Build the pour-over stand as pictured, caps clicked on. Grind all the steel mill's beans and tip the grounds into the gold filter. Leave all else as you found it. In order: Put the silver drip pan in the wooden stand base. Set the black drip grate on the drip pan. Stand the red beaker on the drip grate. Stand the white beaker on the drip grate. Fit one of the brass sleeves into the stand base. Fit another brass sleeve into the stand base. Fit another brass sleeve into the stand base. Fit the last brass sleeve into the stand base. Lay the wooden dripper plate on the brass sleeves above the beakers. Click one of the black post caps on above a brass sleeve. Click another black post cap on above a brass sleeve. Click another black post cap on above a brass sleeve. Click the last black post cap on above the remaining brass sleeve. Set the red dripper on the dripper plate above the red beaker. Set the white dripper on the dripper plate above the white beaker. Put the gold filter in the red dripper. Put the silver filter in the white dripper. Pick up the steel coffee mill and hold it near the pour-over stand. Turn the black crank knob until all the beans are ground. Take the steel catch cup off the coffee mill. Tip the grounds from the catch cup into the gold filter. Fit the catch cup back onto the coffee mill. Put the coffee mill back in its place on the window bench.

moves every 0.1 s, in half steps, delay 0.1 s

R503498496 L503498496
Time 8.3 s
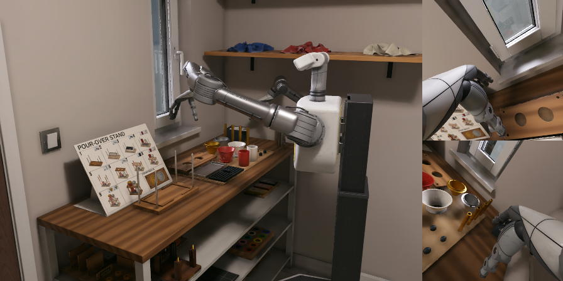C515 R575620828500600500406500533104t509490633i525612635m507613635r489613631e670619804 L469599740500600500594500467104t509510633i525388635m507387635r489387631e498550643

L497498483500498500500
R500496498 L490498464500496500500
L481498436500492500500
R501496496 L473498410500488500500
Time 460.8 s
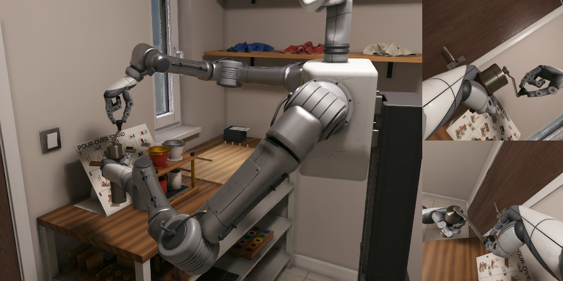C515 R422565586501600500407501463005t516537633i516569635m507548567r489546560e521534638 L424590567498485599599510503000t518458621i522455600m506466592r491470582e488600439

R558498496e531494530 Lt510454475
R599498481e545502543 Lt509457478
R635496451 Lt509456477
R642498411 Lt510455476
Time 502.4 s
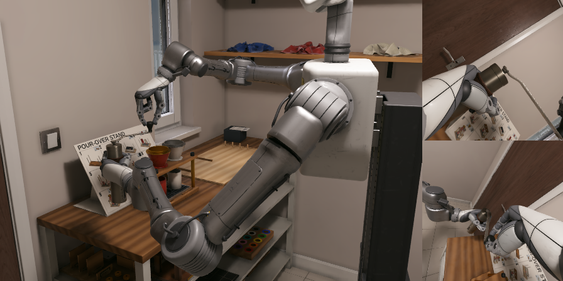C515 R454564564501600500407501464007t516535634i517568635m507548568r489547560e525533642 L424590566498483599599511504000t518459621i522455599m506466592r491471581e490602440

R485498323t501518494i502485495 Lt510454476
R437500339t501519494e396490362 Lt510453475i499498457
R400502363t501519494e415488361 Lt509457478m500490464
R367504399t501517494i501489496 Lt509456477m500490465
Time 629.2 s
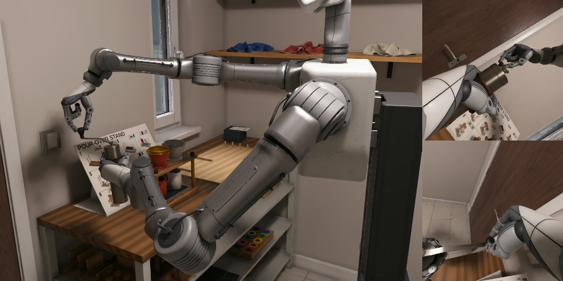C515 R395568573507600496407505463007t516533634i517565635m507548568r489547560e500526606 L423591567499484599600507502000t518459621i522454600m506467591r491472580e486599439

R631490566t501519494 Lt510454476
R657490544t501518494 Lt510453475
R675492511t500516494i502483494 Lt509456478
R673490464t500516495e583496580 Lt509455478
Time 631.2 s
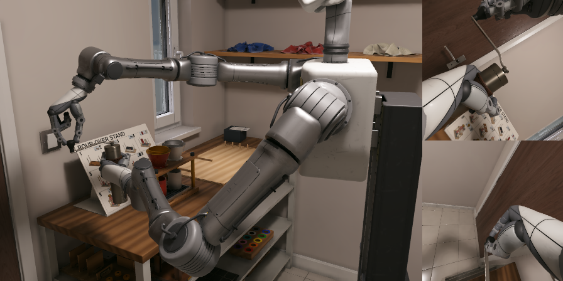C515 R397567529509599496408507463006t516534634i517566635m507548568r489547560e495525581 L424590566498482598600508504000t518459621i522454600m506467591r491472580e489601440

R480504570t500518494 Lt510454477
R490502567t500518494 Lt510453475
R492502568t500518494 Lt509456478
R496502556t500518494e503488438 Lt510455477
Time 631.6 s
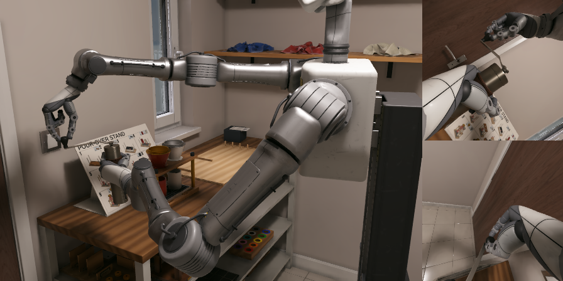C515 R389567544508600496407506463007t516534634i518566635m507548568r489547560e494523573 L424590566498482598600507503000t518459621i522454600m506467591r491472580e488601439

R504502533t500519494e503494474 Lt510454476m499489465
Rt501519494i501488496e503502507 Lt510453475
Rt501519494 Lt509456478
Rt501519494 Lt509455477
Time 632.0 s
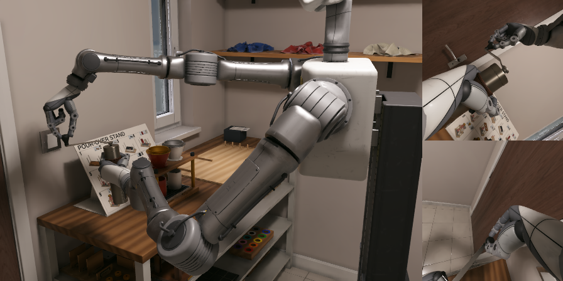C515 R387568549508600497407507463007t516533634i518565635m507548568r489547560e494522570 L423590566498482598600506503000t518459621i522454600m506467591r491472580e488600439

Rt501519494 Lt510454476
Rt501519494 Lt510453475
Rt501519494 Lt509457478
Rt501511497i501493498 Lt509455478
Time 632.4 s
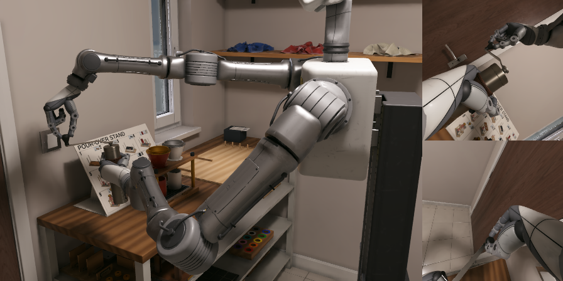C515 R387568550508600497407507463007t516533634i518565635m507548568r489547560e494522570 L423590566499483598600506503000t518459621i522454600m506467591r491472580e487599439

Rt500501500i500499500 Lt510454477
Rt500499500i500501500 Lt510453475
Lt509456478m500489465
Rt500501500i500501500 Lt510455477
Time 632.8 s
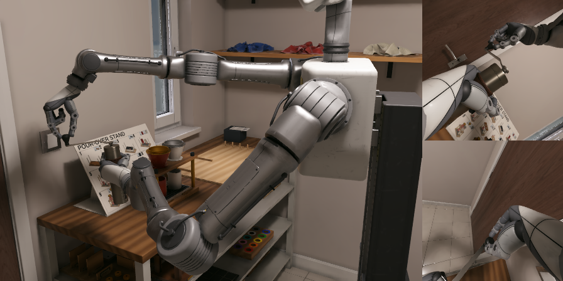C515 R387568549508600497407506463010t515530634i518565635m507548568r489547560e494522570 L424590566498483598600507503000t518459621i522454600m506467591r491472580e488600439

Rt500501500i500502500 Lt510454476
Rt500498499i500505500 Lt510453475
Rt499494499i499510500m500499505r500498505 Lt509456478
Rt499493499i499509500m500499506r500497507 Lt509455477
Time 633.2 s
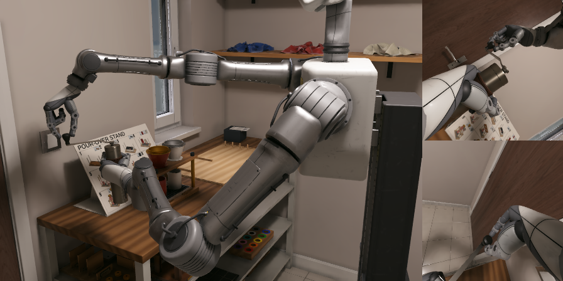C515 R387568550508600497407506463015t515527634i518569635m507548568r489547560e494522570 L424590566497482598600508505000t518459621i522454600m506467591r491472580e489601440

Rt499494500m500500506r500497507 Lt510454476
Rt500499500m499500507r500499506 Lt510453475
Rt500502500 L504498501498500502500t509457479
R514490502m500500502 Lt509455478
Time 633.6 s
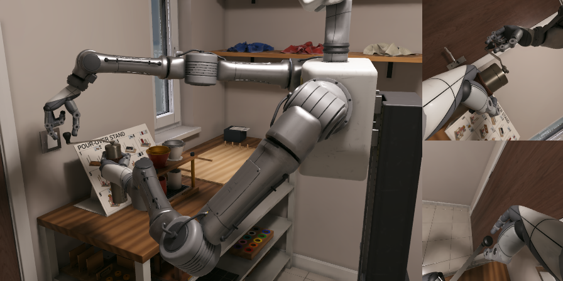C515 R387568550508600497407506463024t514522634i517577635m507547577r489543570e494522570 L424590566497483598599510505000t518459621i522454600m506467591r491472580e489601440

R516476503m500500502r500500501 Lt510454476
R518464501 Lt510453475
R518466501 Lt509456478
Lt509455477r501483472
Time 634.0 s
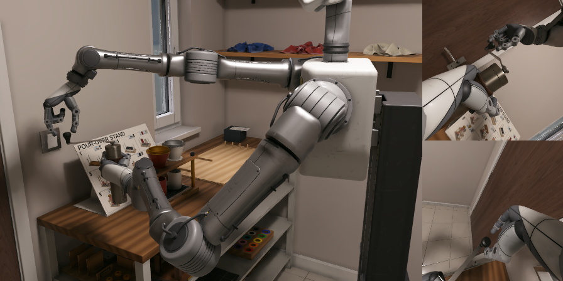C515 R387563550508600497407506463022t514524633i517577635m507547580r489544571e495519570 L424590566497483598599510505000t518459621i522454600m506467591r491472580e489601440

Lt510454476
Lt510453475
Lt509457479
Lt509455478
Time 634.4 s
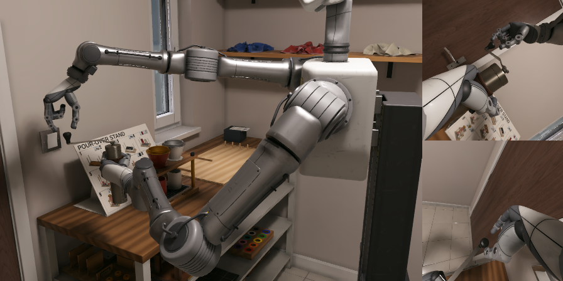C515 R388562550508600497407506463022t514524633i517577635m507547580r489544571e495519570 L424590566497483598599510505000t518459621i522454600m506467591r491472580e489601440

Lt510454476
R514496502 Lt510453475
R520486502501500504500 L510496502500500502500t509456478
R533482500e510508616 L516496503501500504500t509455477
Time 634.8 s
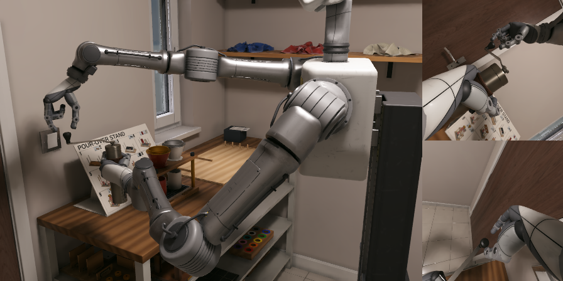C515 R388562550508600497407506463022t514524633i517577635m507547580r489544571e495519570 L424590566497483598599510505000t518459621i522454600m506467591r491472580e489601440

R544484506501500504500 L521496508501500506500t510454476
R546482504501500506500 L525492508501498506500t510453475
R545482496503500509500 L528492503503498507500t509457479
R542488493503500507500 L526494501503498507500t509455478
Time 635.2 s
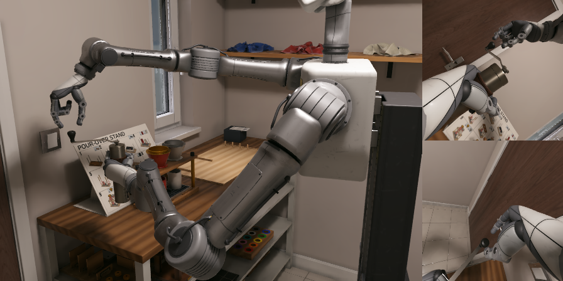C515 R395558550503600499407502463022t514524633i517577635m507547580r489544571e498519597 L428589567497481598599514506000t518459621i522454600m506467591r491472580e493606441

R535494496501500504500 L520496502501500506500t510454476
R522498500 L512496500501500504500t510453475
R512500500 L508498501t509456478
L506496503t509455477
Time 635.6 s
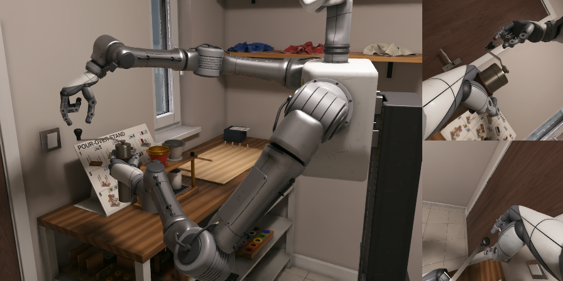C515 R400558549500600500407500463022t514524633i517577635m507547580r489544571e500519603 L431589567497479598598517506000t518459621i522454600m506467591r491472580e496609442

Lt510454476
Lt510453475
Lt509457479
Lt509455478
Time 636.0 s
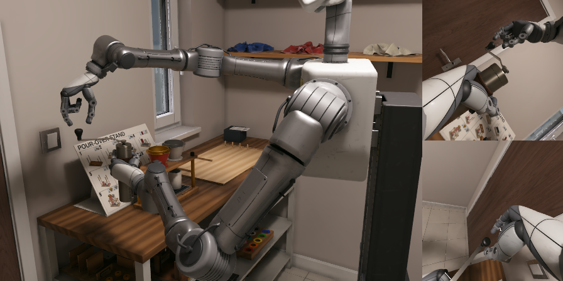C515 R400558549500600500407500463022t514524633i517577635m507547580r489544571e500519603 L431589567497479598598517506000t518459621i522454600m506467591r491472580e497609442

Lt510454476
R506498503 Lt510453475
Lt509456478m499489465
Lt509455477
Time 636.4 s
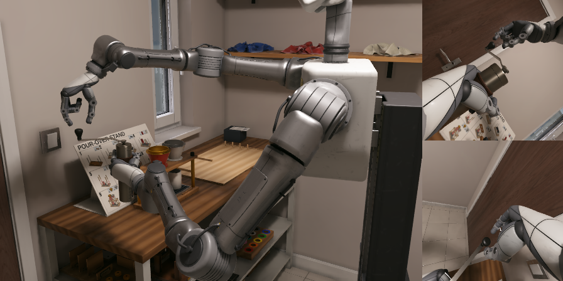C515 R400558549500600500407500463022t514524633i517577635m507547580r489544571e500519604 L431589567497479598598517506000t518459621i522454600m506467591r491472580e497609442

Lt510454476
Lt510453475
Lt509457479
R502504502 Lt509455478
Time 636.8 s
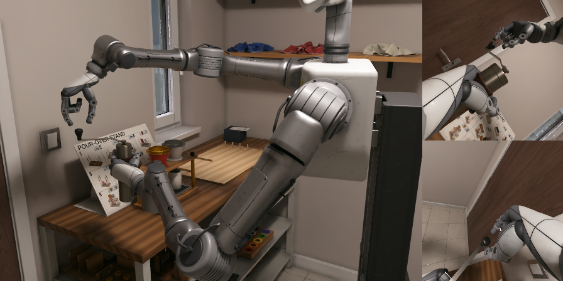C515 R400558549500600500407500463022t514524633i517577635m507547580r489544571e500519604 L431589567497479598598517506000t518459621i522454600m506467591r491472580e497609442

R496514501 Lt510454476m500489465
R494524499 Lt510453475
R496528499 Lt509456478
R500524498502500500500 Lt509455477
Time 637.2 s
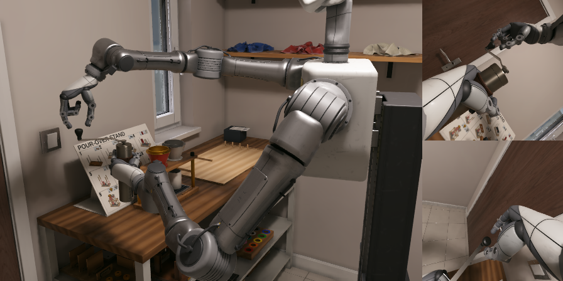C515 R399561549500600500407500464022t514524633i517577635m507547580r489544571e500521602 L431589567497479598598517506000t518459621i522454600m506467591r491472580e497609442

R504516499 Lt510454476
R504508501500500500500 Lt510453475
Lt509457479
Lt509455478
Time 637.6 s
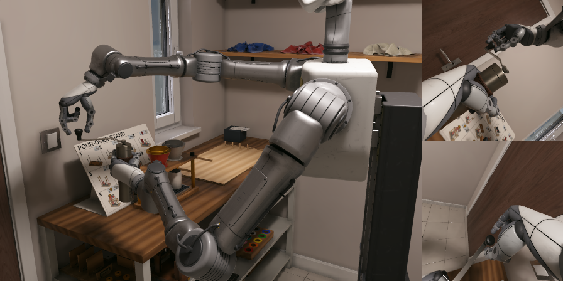C515 R398565549501600500407501463022t514524633i517577635m507547580r489544571e499524602 L431589567497479598598517506000t518459621i522454600m506467591r491472580e497609442

Lt510454476
Rt500501501i499498500 Lt510453475
Rt500503501i499496500 Lt509456478
Rt501504500 Lt509455477
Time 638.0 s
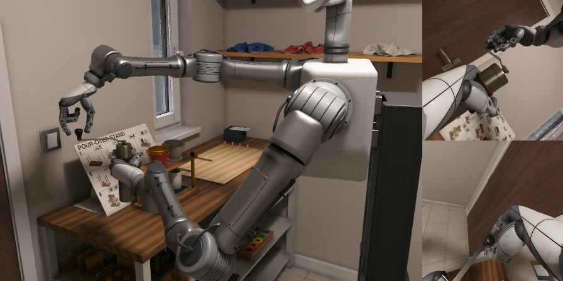C515 R398565549501600500407501463022t514524634i517577635m507547580r489544571e499524602 L431589567497479598598517506000t518459621i522454600m506467591r491472580e497609442

Rt501505500i500495500 Lt510454476
Rt501505500i500495500 Lt510453475
Ri500495500 Lt509457479
Rt500499500i500495500 Lt509455478
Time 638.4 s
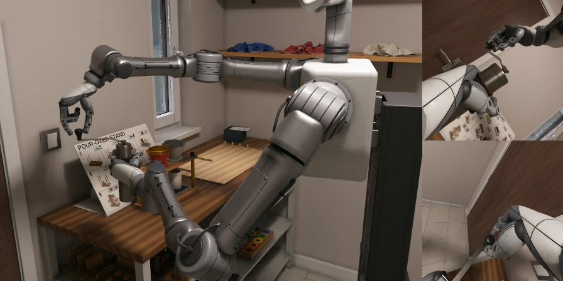C515 R398565549501600500407501463014t515529634i516571635m507547580r489544571e499524602 L431589567497479598598517506000t518459621i522454600m506467591r491472580e497609442

Ri501495500 Lt510454476
Ri501495500 L504498501498500502500t510453475
Ri501495500 Lt509456478
Rt500505499i500496499 Lt509455477
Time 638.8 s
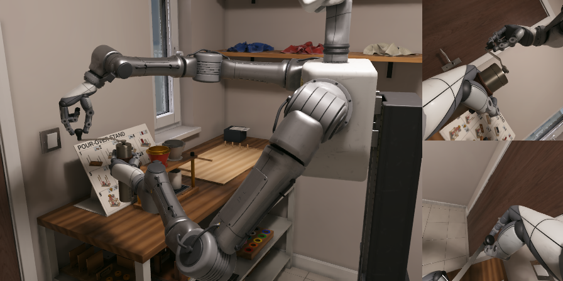C515 R398565549501600500407501463013t515528634i517566636m507547580r489544571e499524602 L431589567497479598598517506000t518459621i522454600m506467591r491472580e497609442

Rt501511498i501491497m500500497r500500498 Lt510454476
R506498501t501512497i501491496r500500497 Lt510453475
Rt501512498i502490497m500500496r500500497 Lt509457479
Rt501512498i502489497m500500497r500500497 Lt509455478
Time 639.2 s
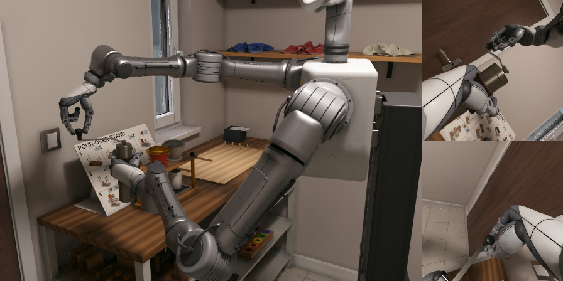C515 R398565549501600500407501463010t515530634i517565635m507547577r489544569e499524602 L431589567497479598598517506000t518459621i522454600m506467591r491472580e497609442

Rt501511498m500500497r500500497 Lt510454476
Rt500512497i501488496m500500497r500500497 Lt510453475r500483471
Rt501512497m500500497r500500497 Lt509456478
Rt501512497i502487496m500500497r500501497 Lt509455477
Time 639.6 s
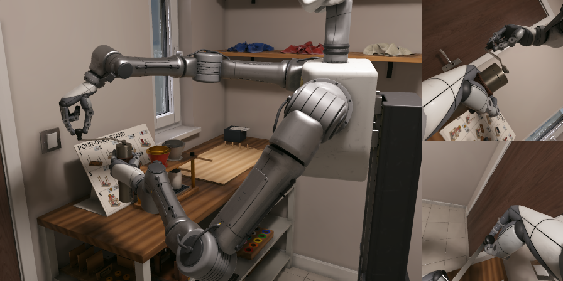C515 R398565549501600500407501463009t515530634i517565636m507547574r489544565e499524602 L431589567497479598598517506000t518459621i522454600m506467591r491472580e497609442

Rt500513497m500500497r500501497 Lt510454476
Rt500513496i502487495m500500497 Lt510453475
Rt501514496m500500497r500501498 Lt509457479
Rt500508498i501492498m500500499r500501500 Lt509455478
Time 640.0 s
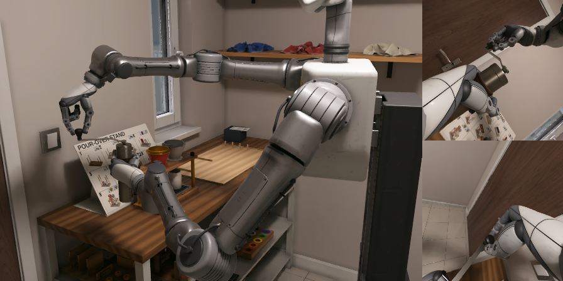C515 R398565549501600500407501463009t515530634i517564635m507548570r489545562e499524602 L431589567497479598598517506000t518459621i522454600m506467591r491472580e497609442

Rt500501500i501500500m500500502r500500501 Lt510454476
Rt500499500i501501500m500500502 Lt510453475
Lt509456478
Rt500499500i499500500 Lt509455477
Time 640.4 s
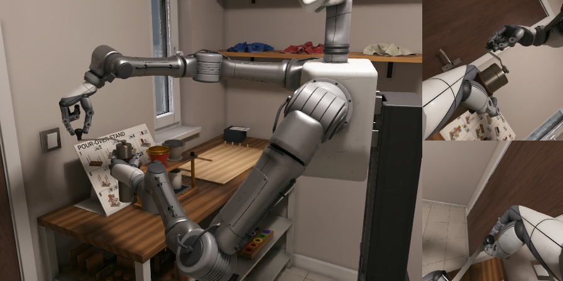C515 R398565549501600500407501463012t515529634i518566636m507548571r489545562e499524602 L431589567497479598598517506000t518459621i522454600m506467591r491472580e497609442

Rt500499500i499501500 Lt510454476
Rt499496500i499504500 Lt510453475
Rt499496500i499507500m500499503r500499504 Lt509457479
Rt500498500m500499506r500499506 Lt509455478
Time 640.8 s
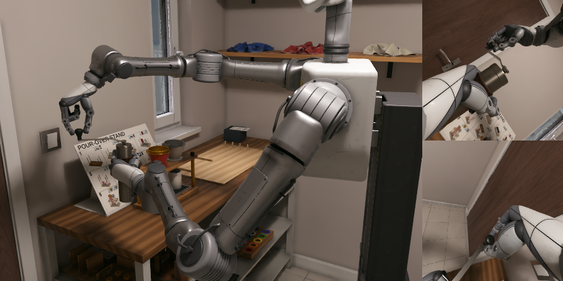C515 R398565549501600500407501463016t515526634i517569636m507548571r489545562e499524602 L431589567497479598598517506000t518459621i522454600m506467591r491472580e497609442

Rt500501500m500500505r500499506 Lt510454476
Rt500502500m500501504r500500505 Lt510453475
R506496499t500502500m500500502r500500503 Lt509456478
R507496497t501504500i500495500m500500504r500500502 Lt509455477
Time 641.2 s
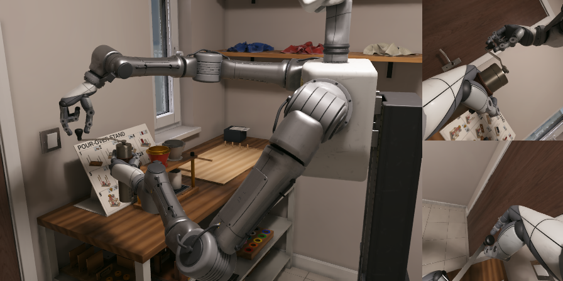C515 R398565549501600500407501463018t515526634i516574636m507547576r490544569e499524602 L431589567497479598598517506000t518459621i522454600m506467591r491472580e497609442

Rt501506500i500493500 Lt510454476r501483471
Ri501493500 Lt510453475
Rt500500499i501493500 Lt509457479
Rt500502499i500497499 Lt509455478
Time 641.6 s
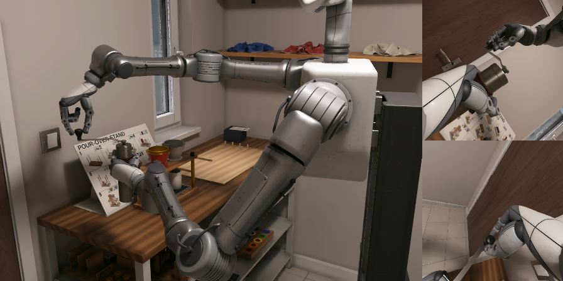C515 R398565549501600500407501463011t515530635i517568636m507547580r490544571e499524602 L431589567497479598598517506000t518459621i522454600m506467591r491472580e497609442

Rt501509498i501492497m500500499r500500499 Lt510454476
Rt502517496i502487495m500500496r500500497 Lt510453475
Rt502522494i503482494 Lt509456478
Rt502521494m500500496r500500497 Lt509455477
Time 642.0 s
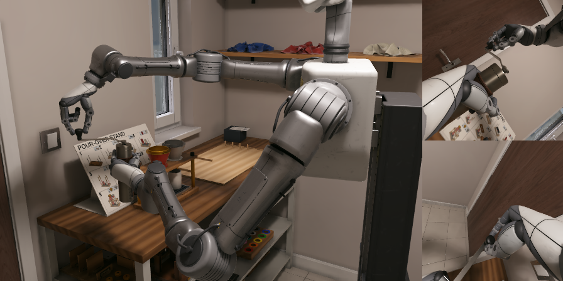C515 R398565549501600500407501463010t515531634i517566635m507547578r490544569e499524602 L431589567497479598598517506000t518459621i522454600m506467591r491472580e497609442

R504496501500500500500t502520494m500500497r500500497 Lt510454476
Rt502520494m500500497r500500497 Lt510453475
Rt502520494m500500497r500500497 Lt509457479
Rt502520494m500500497r500501497 Lt509455478
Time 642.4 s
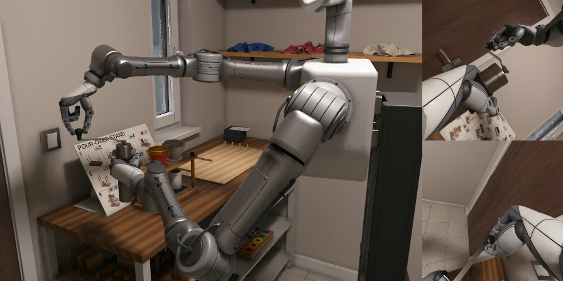C515 R398565549501600500407501463009t515531634i517565635m507547574r490544566e499524602 L431589567497479598598517506000t518459621i522454600m506467591r491472580e497609442

Rt502520494m500500497r500501497 Lt510454476
Rt502520494m500500497r500501497 Lt510453475
R504498511t502520494m500500497 Lt509456478
R502500535t502520494m500501497r499501498e503498509 Lt509455477
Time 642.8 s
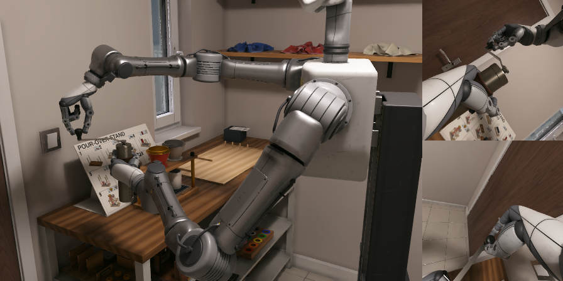C515 R398565549501600500407501463009t515531634i517565635m507548570r490545562e499524602 L431589567497479598598517506000t518459621i522454600m506467591r491472580e497609442

R505500564t502520494r499502499 Lt510454476
R517498590t502520494 Lt510453475
R533498603t502519494 Lt509457478i500498457
R551498604t502519494i503482493 L502494500t509455478r501483472
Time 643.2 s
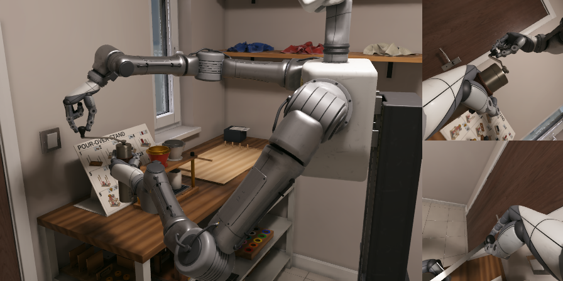C515 R399565560501600500407501463009t515532634i517566636m507549568r489547560e502523609 L431590567499480598598517505000t518459621i522454600m506467591r491472580e496608442

R568498595t502519494e553502593 Lt510454477
R583498580t502519494e561498592 Lt510453475
R594500563t502518495e566500587 Lt509456478
R603502547t501518495e573502582 Lt509455477
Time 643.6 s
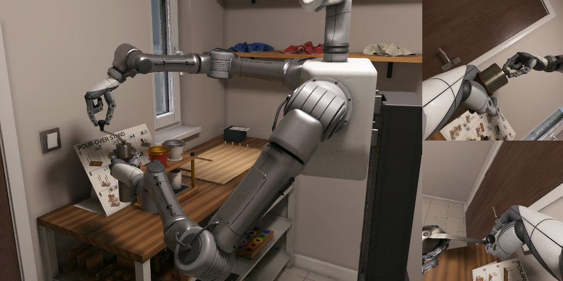C515 R414565580500600500407500463009t516532634i517566635m507549568r489547560e517524634 L431589567498480598598517505000t518459621i522454600m506467591r491472580e496609442

R609500529t501518495 Lt510454476
R614500510t501517495 Lt510453475i499498457
R603500492t501517495 Lt509456478
R583502480t501517495 Lt509455478
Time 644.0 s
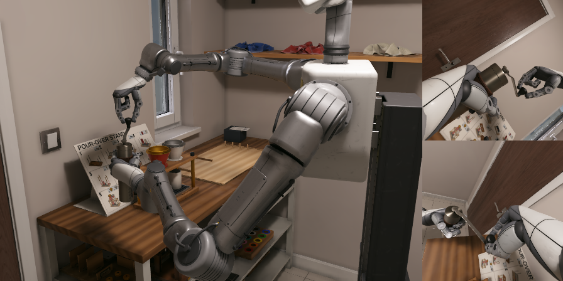C515 R433565586499600500407499464009t516533634i517567635m507549568r489547560e529523646 L431589567498480598598518505000t518459621i522454600m506467591r491472580e496609441

R554500479t501517495 Lt510454476
R527500486t501517495i503480493 Lt510453475
Rt501517495 Lt509456478
Rt501517495 Lt509455477
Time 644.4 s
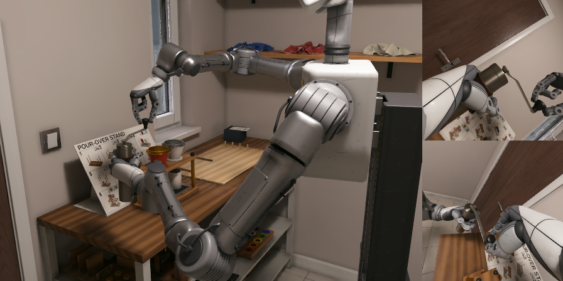C515 R445565583500600500407500464009t516533634i517567635m507548568r489547560e535523650 L431589567498479598598518506000t518459621i522454600m506467591r491472580e496609442

Rt501517495 Lt510454476
Rt501517495 Lt510453475
Rt501517495 Lt509457479
Rt501517495 Lt509455478
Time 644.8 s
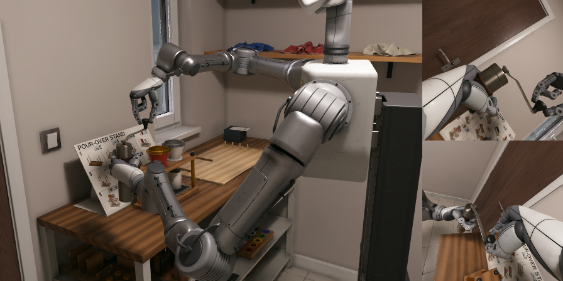C515 R445565583501600500407501463009t516532634i517567635m507548568r489547560e535523650 L431589567498479598598518506000t518459621i522454600m506467591r491472580e496609442

Rt501517495 Lt510454476
R511500494t501517495 Lt510453475
R531498483t501517495 Lt509456478
R555498467t501518494 Lt509455477
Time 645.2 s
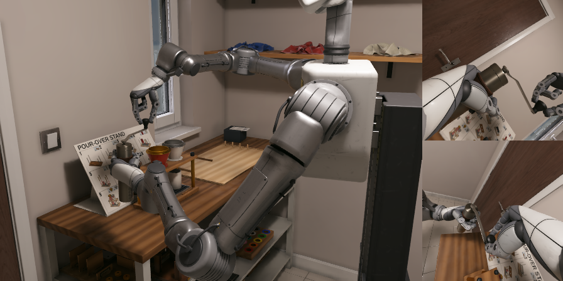C515 R446566582501600500407501464009t516532634i517567635m507548568r489547560e536523651 L431589567498479598598518506000t518459621i522454600m506467591r491472580e496609442

R571498445t501518494 Lt510454476
R574498426t501517495e494494497 Lt510453475
R565498410t501518495 Lt509457479
R548498399t501518495 Lt509455478
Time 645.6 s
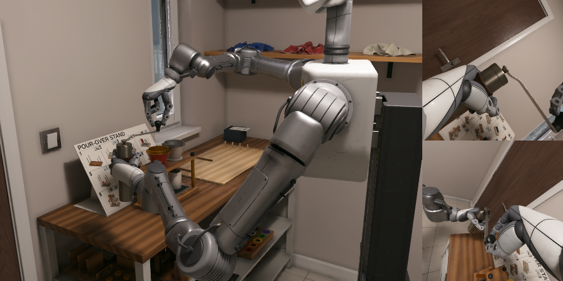C515 R458566573500600500407500464009t516532634i517567635m507548568r489547560e537523651 L432589567498479598598518506000t518459621i522454599m506467591r491472580e497610442

R529498391t501518494 Lt510454476
R510498388t501518494 Lt510453475
R493498389t501518494 Lt509456478
R476496392t501518494 Lt509455477
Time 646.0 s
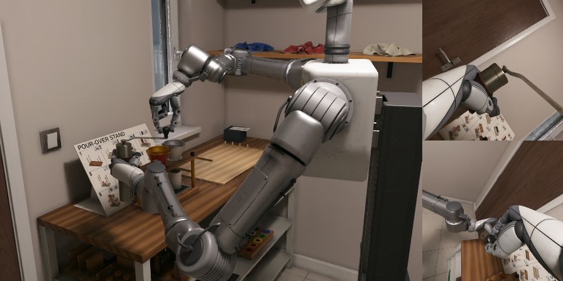C515 R464566548501600501407501464009t516532634i517567635m507548567r489547560e520524637 L431589567498479598598516506000t518459621i522454600m506467591r491472580e496609442

R459494401t501518495 Lt510454476
R448494414t501518495e441494419 Lt510453475
R448494438t501518494 Lt509457478
R458494462t501519494 Lt509455478
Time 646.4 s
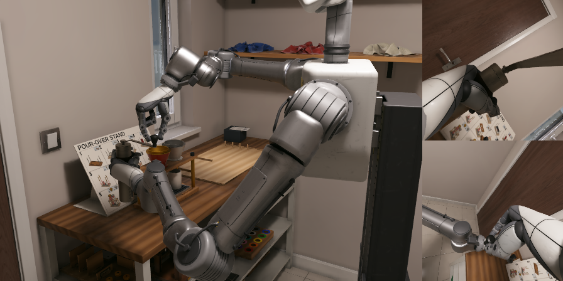C515 R455566529502600501407502464010t515531634i517566635m507548567r489547560e508523621 L431589567498479598599516505000t518459621i522454599m506467591r491472580e495608441

R478494484t501519494i503482493 Lt510454477
Rt501520494 Lt510453475
Rt501519494 Lt509456478
Rt501519495i503482494 Lt510455477
